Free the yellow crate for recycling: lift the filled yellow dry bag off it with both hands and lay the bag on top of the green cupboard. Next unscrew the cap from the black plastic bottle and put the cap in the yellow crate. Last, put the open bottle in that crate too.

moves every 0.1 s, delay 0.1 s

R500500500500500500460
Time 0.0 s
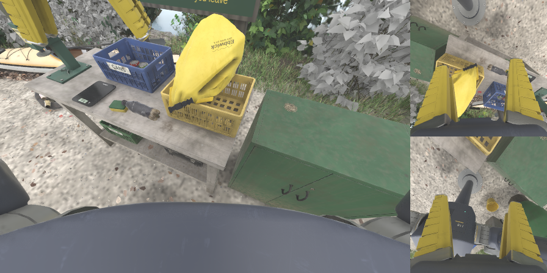C556 R528512314500600500599500511110e608484308 L459523309500600500401500489110e380498316

R500502508501501502460 L500503503501500498500
R501506520501503504460 L499508509501499494500
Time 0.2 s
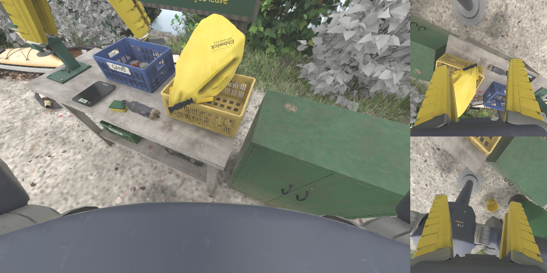C556 R528512314500600500599500511110e608484308 L459523310501600500401501489110e380498316

R502511536502506507500 L498514516502498489500
R502516549503508510460 L497520522503497485500
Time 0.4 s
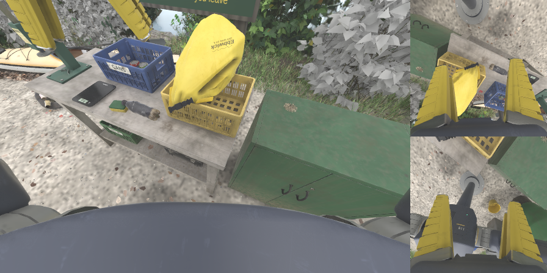C556 R528513320496600501600504508103e609486309 L459525312506600501401506488110e378501317

R502518556504509512460 L497523525504496483500
R503518559504510512460 L497523526504496482500
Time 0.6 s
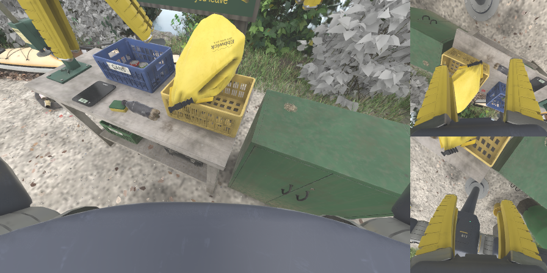C556 R528517331488599504599512502078e612491312 L459530317518598504403518486110e373509317

R503518561505510512460 L497523526505496482500
R503519561505510512460 L497524526505496482500
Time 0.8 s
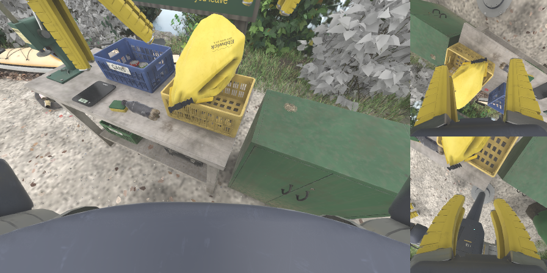C556 R529521344480598507598521495051e615498315 L458535323531595508406531484110e367519316

R503519561505510512460 L497524526505496482500
R503518561505510513469e505537515 L496523526504496481500
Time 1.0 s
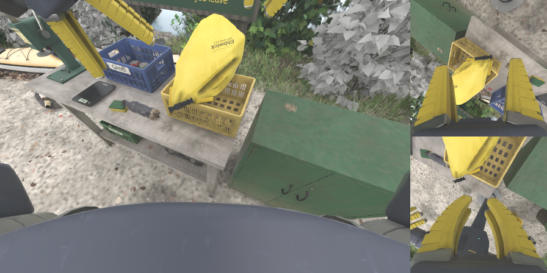C556 R530525356472595512595529489024e617505318 L458540328542590512412544482110e361529314

R503518560505510513500 L496524525504497481500
R503518561505510513500 L496526524505497482500
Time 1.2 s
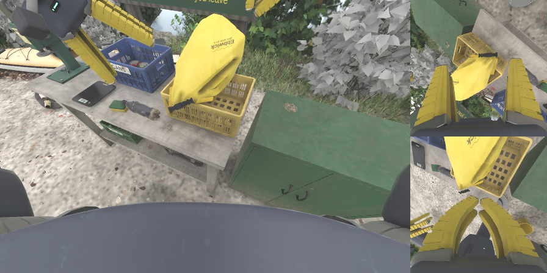C556 R530528366466593516592536485004e618512321 L457544332551585515417553482110e355540310

R504517560505510512500 L495529521505496482500
R505516559505510512500 L494533517504496482500
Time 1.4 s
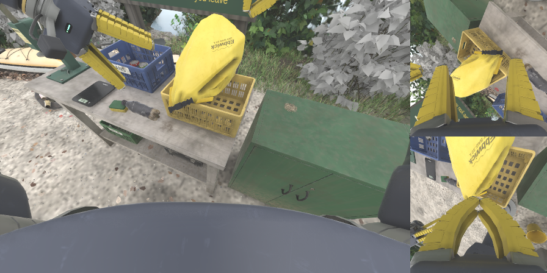C556 R531532379459589521587545479000e618519323 L456549338562576519426564482110e350550304

R505514557505510512500 L493538513504496483500e476534453
R506512553505509511500 L493540509504496484500e477526451
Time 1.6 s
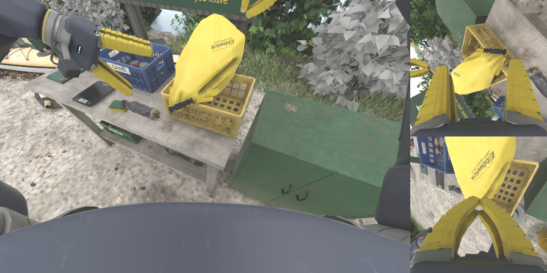C556 R533536395452583528580555474000e618525326 L455558342573565523438576482110e345559296

R507510549505508510500 L492541505504497485500
R507510548504508510500 L492542504504497485500
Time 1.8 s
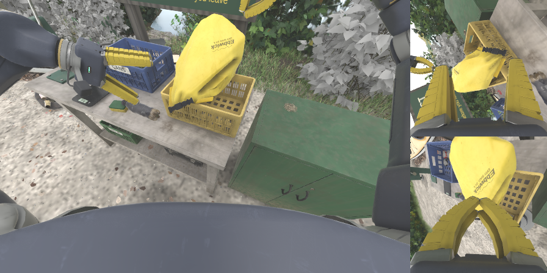C556 R533538403449580532575560471000e616531328 L453565343577558526445582482110e340565286

R507510548504508510500 L492543504504497485500
R507509546504508510500 L492541503504497486500
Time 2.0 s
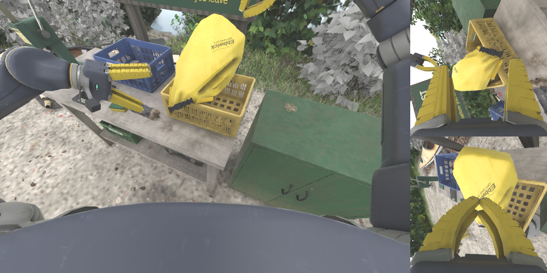C556 R535541415444574538567567468000e614535330 L451576345584546530457589484110e337569277

R507508543504508509500 L492538503503497487500
R505508540504507508500 L493536503503497488500
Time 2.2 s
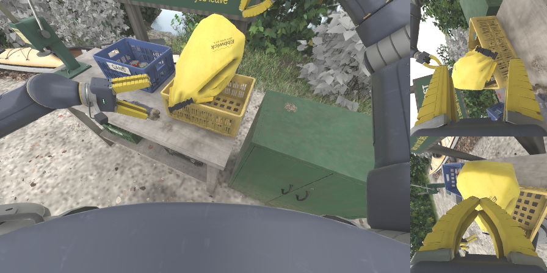C556 R537543425442569543560572466000e612539332 L450585345587536533467593486110e335571269

R505507536503507508500 L493534503503498489500
R504506532503506507500 L494529502502498491500
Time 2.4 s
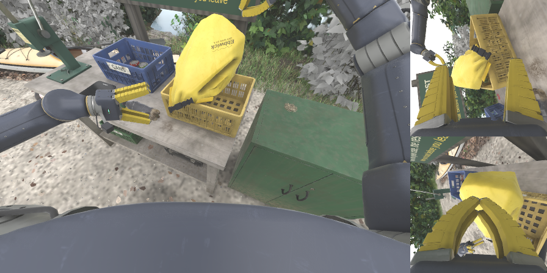C556 R538544433440565547555576465000e609541334 L448592346590527535476596487110e335575265

R504503523502504505500 L496520501501498493500
R501501510501502502500 L498510500
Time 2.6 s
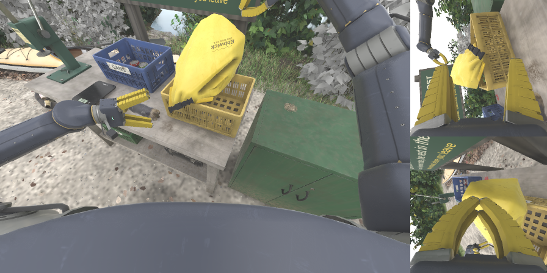C556 R540546439439561550550579464000e605544336 L447598346591521536482598488110e335580261

hold
L500500500
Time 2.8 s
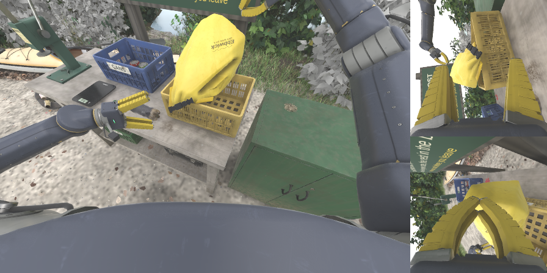C556 R540546441439560551549580464000e604544336 L447599346591519537484598488110e336583260

hold
R498505504501500500500 L505500504500500501500
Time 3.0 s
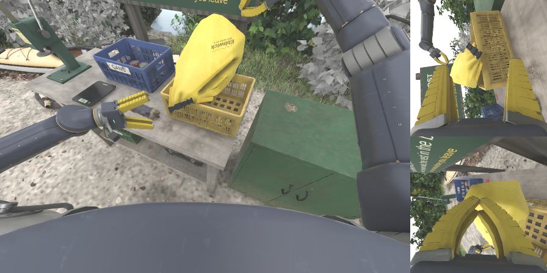C556 R540546441439560551549580464000e604544336 L447599346591519537484598488110e336583260

R495514512503499499500 L515501511500499502500
R493524519504498498500 L525503518500499503500
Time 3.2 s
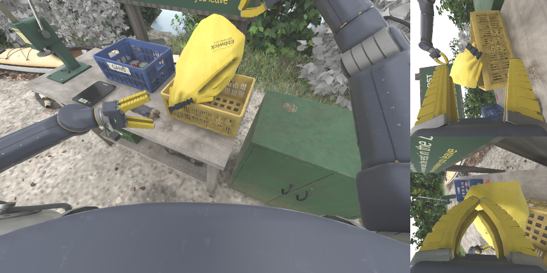C556 R539547442439560552549580465000e604544337 L448599348591520537483598488110e336584261

R491529524506498498500 L532504522500498503500e515513539
R491532526506498498500 L535504525500498504500e519514543
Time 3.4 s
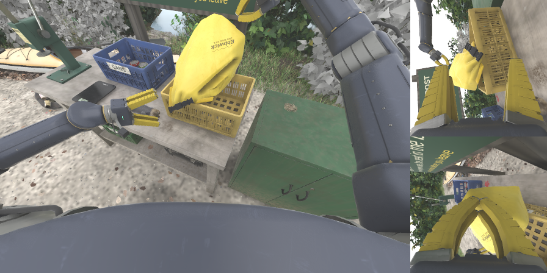C556 R538551445439559552550580468000e600547338 L453600351590522538481598488110e338585267

R490533527506498497500 L535503525499498504500
R491529524506499497500 L531503523499498503500
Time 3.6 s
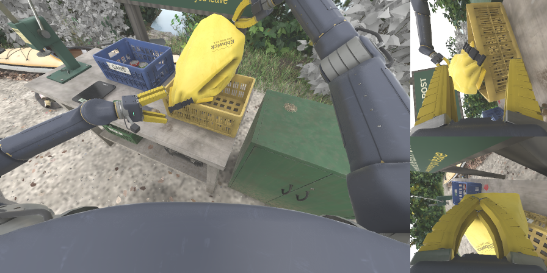C556 R536560452439558554552581473000e595550340 L462601357589525539478597488110e342589276

R493522518505499498500 L525503517500498503500
R495516514504499499500 L519502513500498503460
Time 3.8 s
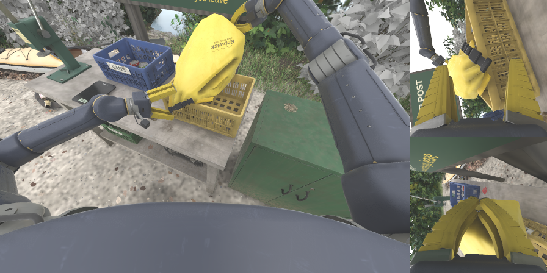C556 R534566457439557555554581477000e589552342 L469601362588527540477596487110e347591285

R496514512503500499500 L514502511500499502460
R496511509502500499500 L511502508500499501460
